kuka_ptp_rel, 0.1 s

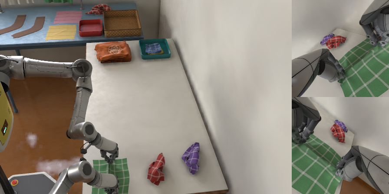R joints 39 68 -65 127 26 -66 77, 573 -273 35, 0 0 -100, 100 3 0, 0, tips 17 40 135, 25 54 136, 7 53 136, -11 51 131. L joints 80 22 -97 106 36 -76 107, 582 -107 36, 0 0 -100, -99 15 0, 0, tips 17 -42 135, 21 -56 136, 5 -52 136, -11 -52 132. Torso joints 676. Base. Camera 611 -1008 1288, 12 73 -68, 99 -14 2

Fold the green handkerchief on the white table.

R: PTP_REL {A1 0.33, A2 0.28, A3 0.24, A4 0.47, A5 0.57, A6 -0.36, A7 -0.05}
L: PTP_REL {A1 0.26, A2 0.20, A3 0.30, A4 0.33, A5 0.35, A6 -0.22, A7 -0.14}
